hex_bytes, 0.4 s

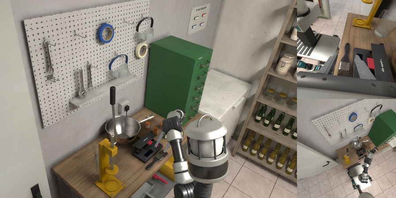R 191 1215 1232, -44 69 -58, -80 -1 60, 63. Camera 1319, 5 55 83, 100 -9 0

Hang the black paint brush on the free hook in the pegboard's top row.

6F08078F180280A805811
